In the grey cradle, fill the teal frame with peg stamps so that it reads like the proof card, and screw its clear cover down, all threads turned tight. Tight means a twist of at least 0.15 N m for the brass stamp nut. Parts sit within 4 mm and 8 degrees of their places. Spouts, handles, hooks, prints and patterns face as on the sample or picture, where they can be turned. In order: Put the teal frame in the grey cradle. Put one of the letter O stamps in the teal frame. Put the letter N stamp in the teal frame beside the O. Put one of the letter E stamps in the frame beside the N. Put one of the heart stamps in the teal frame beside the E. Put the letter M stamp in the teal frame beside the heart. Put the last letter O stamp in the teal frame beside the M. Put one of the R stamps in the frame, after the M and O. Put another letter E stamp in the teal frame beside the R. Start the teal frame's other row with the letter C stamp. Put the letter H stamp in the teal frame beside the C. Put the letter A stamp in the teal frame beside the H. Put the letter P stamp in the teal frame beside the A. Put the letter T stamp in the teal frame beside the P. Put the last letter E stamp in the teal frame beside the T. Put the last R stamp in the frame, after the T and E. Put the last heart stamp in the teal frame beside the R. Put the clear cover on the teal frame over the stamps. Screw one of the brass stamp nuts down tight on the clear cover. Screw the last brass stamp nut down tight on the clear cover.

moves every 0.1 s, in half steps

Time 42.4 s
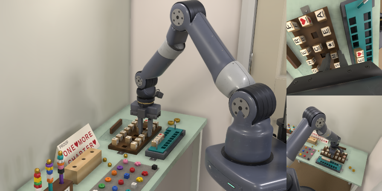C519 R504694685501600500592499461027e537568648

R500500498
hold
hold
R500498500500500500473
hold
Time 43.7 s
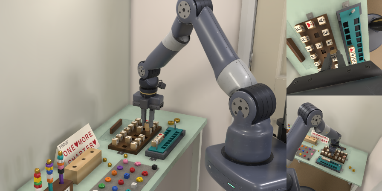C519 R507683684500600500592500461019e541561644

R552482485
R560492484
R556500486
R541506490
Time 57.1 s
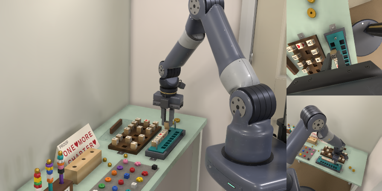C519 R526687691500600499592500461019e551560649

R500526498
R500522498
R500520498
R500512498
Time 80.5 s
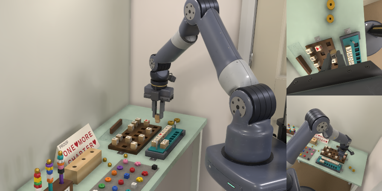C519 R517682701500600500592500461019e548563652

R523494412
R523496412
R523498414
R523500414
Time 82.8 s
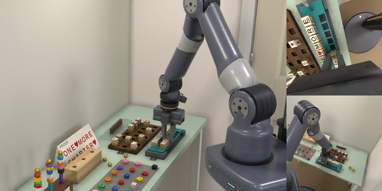C519 R526692667500600499592500461019e546556642

R500504498
hold
hold
R500500500
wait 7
R500500498500500500510
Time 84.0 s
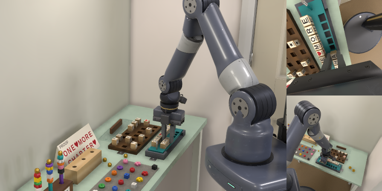C519 R526692667500600499592500461019e546557642

R500500498500500500508
hold
hold
R500492500
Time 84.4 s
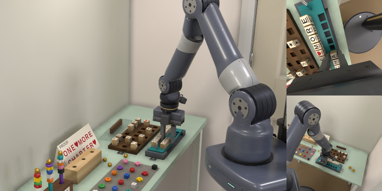C519 R526693667500600499592500461027e546557642

R500472500
R492454499
R462464498
R430482499
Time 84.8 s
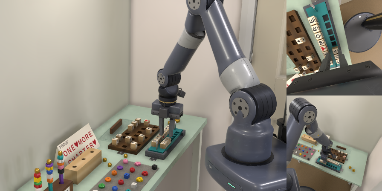C519 R522685667500600500592500461027e548553637

R409494501
R403498500
R398502500
R400504500
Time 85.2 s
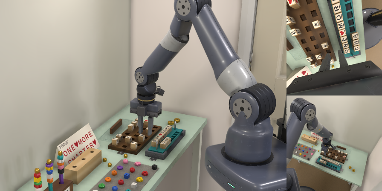C519 R501685668500600499592499461027e538558636

R398506500
R400508500
R415512501502500500500
R432518501
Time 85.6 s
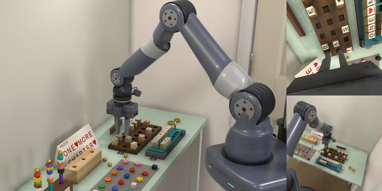C519 R480687668501600500592499461027e527567635

R462528498
R490534499
R502528500
R504516500
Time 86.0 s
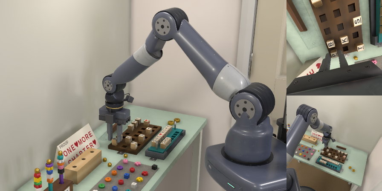C519 R475693669501600500592499461027e522573636

R502508498
hold
hold
R502498500
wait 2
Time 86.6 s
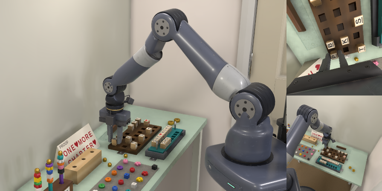C519 R475694669500600500592500461027e522574637

R502496500
hold
hold
R502500498500500500473
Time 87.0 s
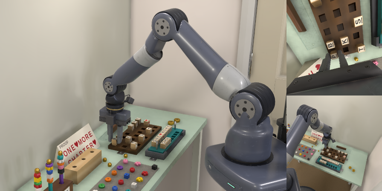C519 R475694669500600500592500461027e522573637

hold
hold
hold
hold
R502490500
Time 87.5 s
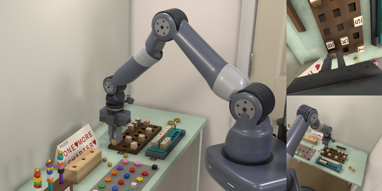C519 R475694669501600500592500461019e522573637

R502474500
R504458500
R510446501
R534452501
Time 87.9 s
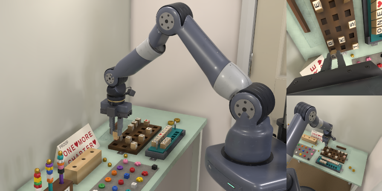C519 R477685669500600501592500461019e525568635

R566470505
R592484507
R606490509
R608494509
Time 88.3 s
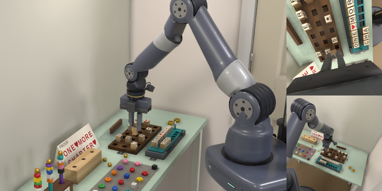C519 R497682670500600500592500461019e536559635

R606496509
R608498507
R608502507
R594504507
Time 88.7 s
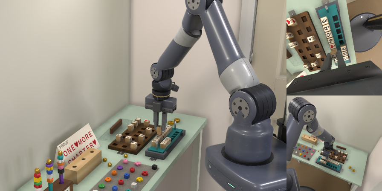C519 R521682672500600500592500460019e548553637

R570506505
R542506502
hold
R502500500
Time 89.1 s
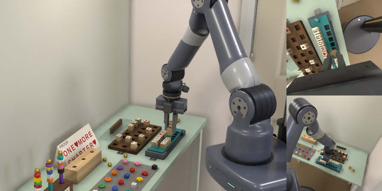C519 R528683672500600500592500461019e552551639

hold
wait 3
R498500498
hold
hold
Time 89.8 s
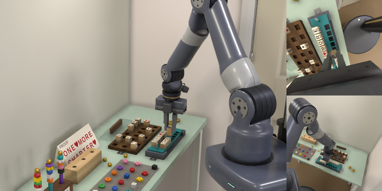C519 R528683672500600500592500461019e552551639

R500502500
R500516500
R502530500
R502532498
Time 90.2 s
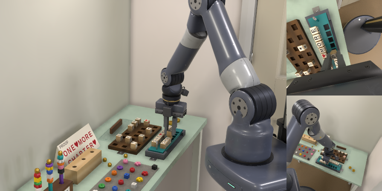C519 R528688672500600500592500461019e550554641

R500526498
R500524498
R500520500
R500512500
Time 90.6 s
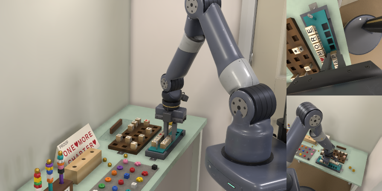C519 R528692672500600500592500461019e548557644

hold
hold
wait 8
R500500500500500500510
R500500500500500500508
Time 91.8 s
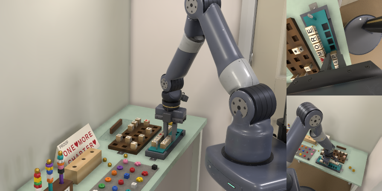C519 R528692672500600500592500461025e548557644

hold
hold
R500492498
R500470498
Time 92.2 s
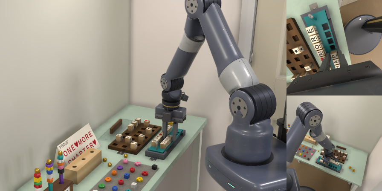C519 R528691672500600500592500461027e548557644

R494454495
R467464487
R438482478
R421494470
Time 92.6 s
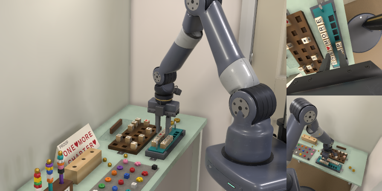C519 R519685669501600500592500461027e547553638

R415502467
R411506467
R413508467
R425514470
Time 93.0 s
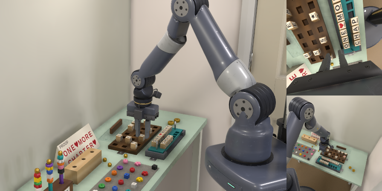C519 R499686662501600500592499461027e537557634

R442518478
R469528489
R492536495
R502530500
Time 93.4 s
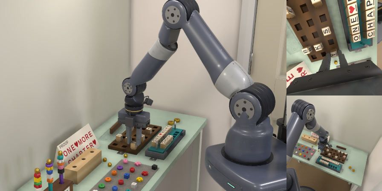C519 R493693660501600500592499461027e530563634

R502518500
hold
hold
hold
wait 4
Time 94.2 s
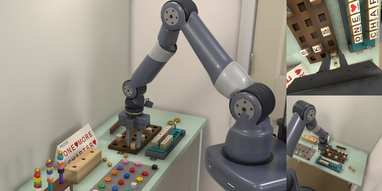C519 R493695660500600500592500461027e529564634

R502498500500500500473
hold
hold
R500500498
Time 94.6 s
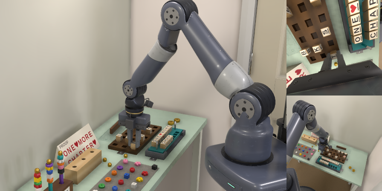C519 R494694661501600500592500461019e529564635

R500496498
R500482498
R502466500
R508452503
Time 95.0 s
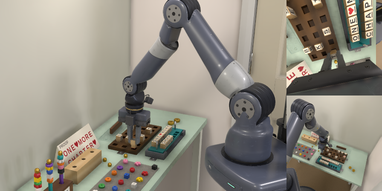C519 R494689661500600500592500461019e531562633

R519448508
R544460521
R571476533
R588488541
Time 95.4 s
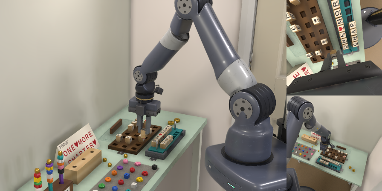C519 R505682666500600500592500461019e539555633

R594494544
R596498544
R592502542
R571506531
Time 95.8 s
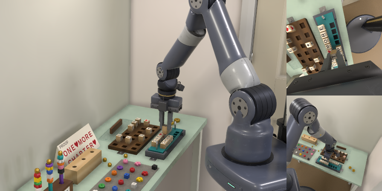C519 R525682675500600500592500460019e550552639

R550508523
R525504511
hold
hold
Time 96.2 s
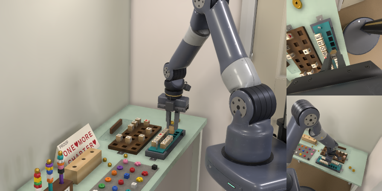C519 R530683677500600500592500461019e554552641

hold
R500500500
hold
hold
R500500500
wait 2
R500502498
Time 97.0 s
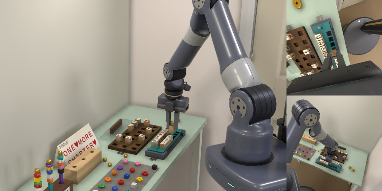C519 R530683677500600500592500461019e553552641

R500518498
R498532498
R498532500
R500526500
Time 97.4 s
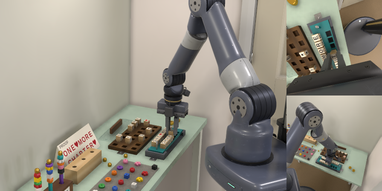C519 R530689677501600500592499461019e551556645

R502522500
R500522498
R500514498
hold
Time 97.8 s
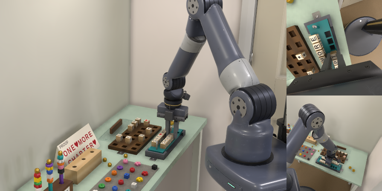C519 R530693677500600500592500461019e550558647

hold
R500500500
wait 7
R500500500500500500510
R500500500500500500508
hold
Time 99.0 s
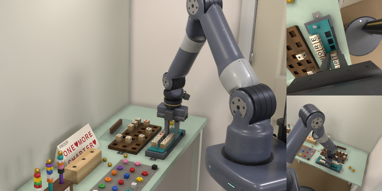C519 R530693677501600500592499461027e549558647

R500498498
R500492498
R500472498
R494456501
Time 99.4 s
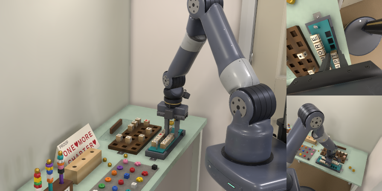C519 R530690677500600500592500461027e551557645

R470464515
R444482533
R427494545
R421500544
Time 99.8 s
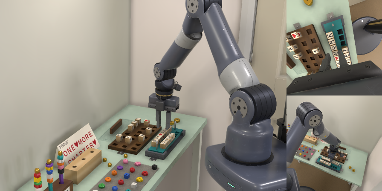C519 R519685684501600500592499461027e547558645

R417502546
R417502548
R421504546
R423508544
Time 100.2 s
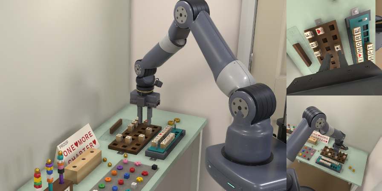C519 R501685695501600500592499460027e539567649

R430512539
R442516532
R470526517
R493534505
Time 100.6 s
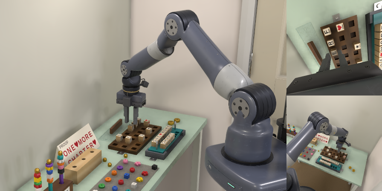C519 R489690702501600500592499460027e532578653

R502528498
R502518498
hold
hold
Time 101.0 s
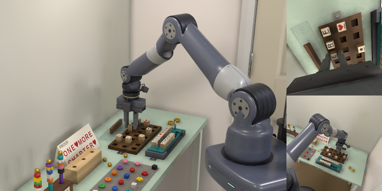C519 R489694702501600500592499460027e531581654

hold
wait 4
R502498498500500502473
hold
R500498498
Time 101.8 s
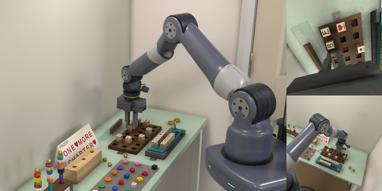C519 R490694702500600500592500460019e531580654

hold
R500494498
R502482498
R502466498
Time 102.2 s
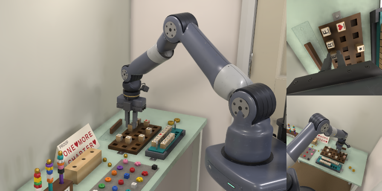C519 R490693702500600500592500460019e532579654

R506452497
R517448492
R542460480
R567478471
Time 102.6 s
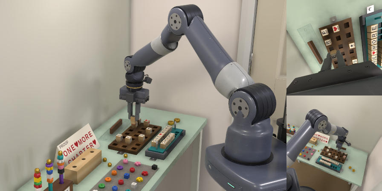C519 R494683699500600500592500460019e536571650

R580488466
R584492462
R587496459
R588498461500500498500
